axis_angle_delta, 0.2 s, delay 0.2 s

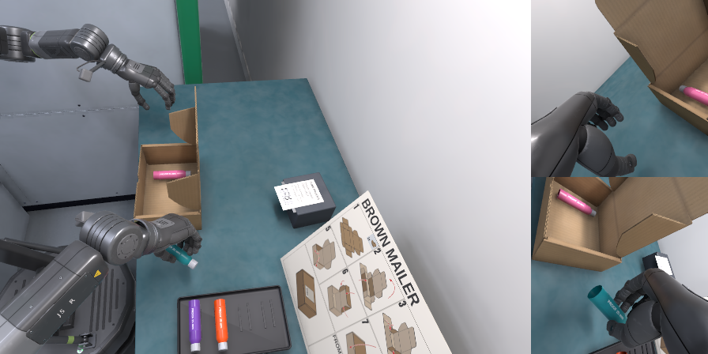R 495 -210 965, 15 -17 -97, 63 77 -4, 19, tips 15 29 124, 21 63 126, 4 62 126, -12 57 121, -28 59 109. L 468 243 989, 24 -8 -97, -92 30 -25, 52, tips 15 -13 124, 21 -80 125, 3 -81 125, -12 -81 122, -27 -83 109. Base. Camera 549 -560 1671, 20 58 -79, 97 -21 9

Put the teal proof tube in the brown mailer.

right position: -6.4 8.2 1.5; rotation: 0.08 -0.08 0.99 26.6; gripper: 0.3; thumb: 0.1 1.6 -0.4; index: -0.1 -1.0 -0.3; middle: 0.0 -0.6 -0.2; ring: 0.0 -0.1 -0.1
left position: -0.1 0.0 0.0; rotation: 0.47 -0.84 0.28 0.1; gripper: 5.2; thumb: 0.0 0.0 0.0; index: 0.1 0.0 0.0; middle: 0.0 0.0 0.0; ring: 0.0 -0.1 0.0; little: 0.0 0.0 0.0
base: 0.0 0.0 0.0
